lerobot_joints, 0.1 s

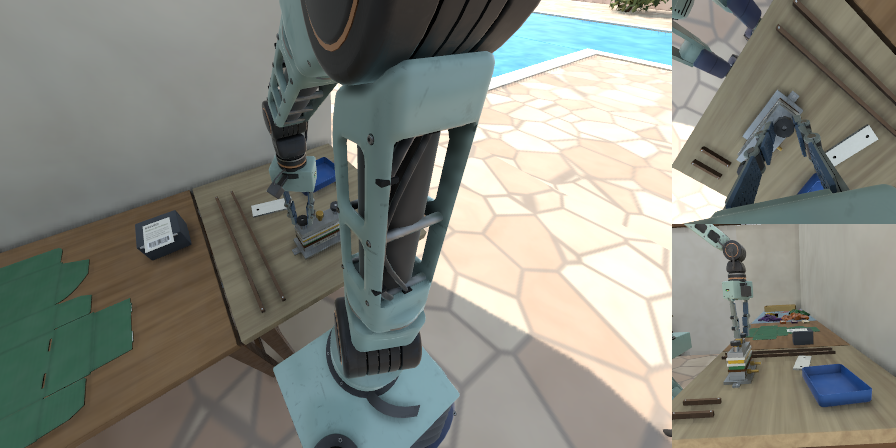R joints 24 6 17 123 -2 51 -149, 388 -48 148, -1 1 -100, 60 80 0, 32. Torso joints 294. Camera -16 94 625, 54 -34 -77, -54 -84 0
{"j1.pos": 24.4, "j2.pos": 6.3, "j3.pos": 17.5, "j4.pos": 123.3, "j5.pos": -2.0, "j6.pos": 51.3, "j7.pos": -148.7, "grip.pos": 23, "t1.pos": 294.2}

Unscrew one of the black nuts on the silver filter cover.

{"j1.pos": 24.7, "j2.pos": 6.2, "j3.pos": 17.4, "j4.pos": 123.4, "j5.pos": -1.6, "j6.pos": 51.0, "j7.pos": -149.8, "grip.pos": 18, "t1.pos": 294.1}
